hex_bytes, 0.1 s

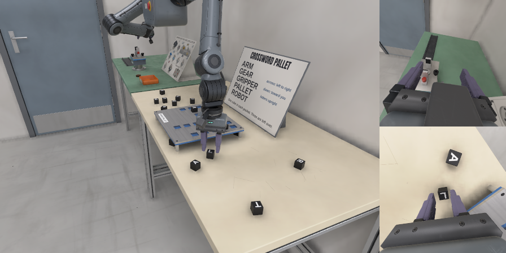R 67 442 723, 0 100 0, -96 0 27, 38. L -361 216 2036, -32 42 85, 94 1 35, 94. Base. Camera 1324, -1 45 89, 100 2 0

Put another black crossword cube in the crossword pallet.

80280084B800800800993800800800800800800000800800800
